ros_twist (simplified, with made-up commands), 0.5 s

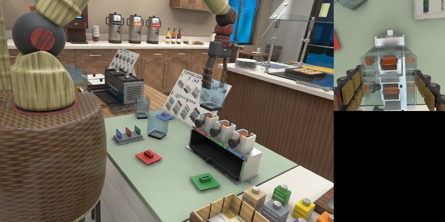R 683 -147 1080, -7 -3 -100, 98 -21 -6, 77. Base. Camera -195 -728 1337, 67 65 -36, 72 -69 8

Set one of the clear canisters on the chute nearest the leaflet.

twist: {linear: {x: -0.002, y: -0.003, z: -0.016}, angular: {x: 0.00, y: 0.00, z: 0.02}}
gripper: {position: 0.068}
cmd_vel: {linear: {x: 0.000, y: 0.000}, angular: {z: 0.000}}
